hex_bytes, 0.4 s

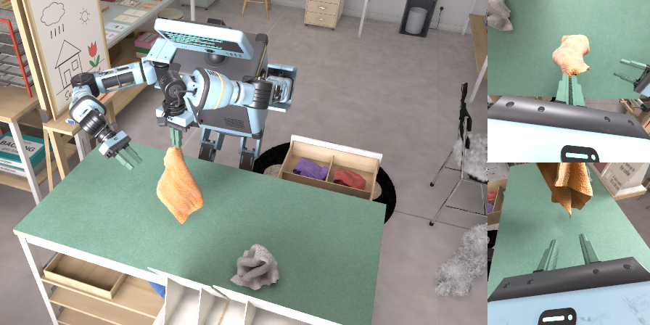R -358 1044 1278, 73 55 -40, -40 -12 -91, 40. L -184 875 1184, 1 100 0, -87 1 50, 3. Base. Camera 2019, 2 63 78, 100 -4 0

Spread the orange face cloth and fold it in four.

8BF84C885712A5C8E89B38018008008007F4519FFF800800800
